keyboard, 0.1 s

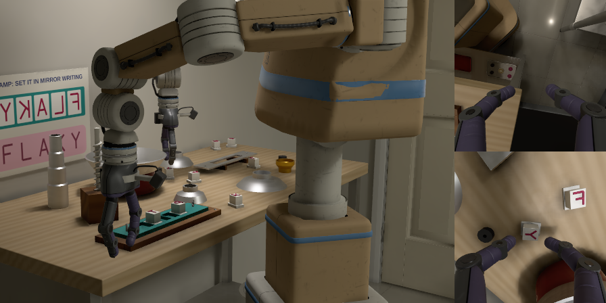R -167 438 1956, 0 100 0, 31 0 -95, 38, tips 0 -28 146, 0 27 147. L -182 413 1152, 0 100 0, -36 0 -93, 41, tips 0 29 146, 0 -28 146. Base. Camera 1280, 0 21 98, 100 -1 0

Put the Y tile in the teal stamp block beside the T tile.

R> f5 e1
